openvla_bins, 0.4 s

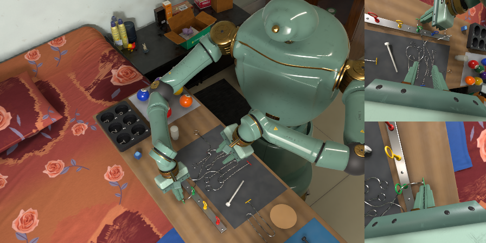R -10 267 1297, 25 78 57, -81 49 -32, 2. L 140 116 1240, -38 51 77, -47 -82 31, 35. Base. Camera 1191, -7 -62 -78

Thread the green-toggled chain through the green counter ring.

129 127 129 128 129 130 0 128 128 128 128 128 128 80 128 128 128
